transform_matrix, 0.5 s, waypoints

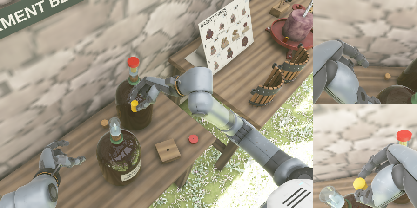R 574 55 415, 2 72 -69, 98 -14 -12, 8, tips 17 30 123, 25 64 124, 6 44 69, -13 41 62. L 565 298 337, 17 -70 -69, -93 -35 14, 41, tips 16 -7 124, 27 -85 125, 6 -44 75, -13 -40 67. Camera 159 298 1104, 45 -35 -82, -55 -83 5
right matrix: 0.186 0.982 0.015 0.574 0.677 -0.140 0.723 0.055 0.712 -0.124 -0.691 0.415; gripper: 0.008; thumb: 0.017 0.030 0.123; index: 0.025 0.064 0.124; middle: 0.006 0.044 0.069; ring: -0.013 0.041 0.062
left matrix: 0.340 -0.926 0.167 0.565 -0.615 -0.353 -0.705 0.298 0.711 0.137 -0.690 0.337; gripper: 0.041; thumb: 0.016 -0.007 0.124; index: 0.027 -0.085 0.125; middle: 0.006 -0.044 0.075; ring: -0.013 -0.040 0.067

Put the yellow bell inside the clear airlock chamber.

right matrix: 0.139 0.990 -0.036 0.569 0.686 -0.070 0.724 0.075 0.714 -0.125 -0.689 0.435; gripper: 0.000; thumb: 0.018 0.032 0.123; index: 0.025 0.061 0.124
left matrix: 0.340 -0.926 0.167 0.565 -0.615 -0.353 -0.705 0.297 0.711 0.137 -0.689 0.338; gripper: 0.040; thumb: 0.017 -0.007 0.124
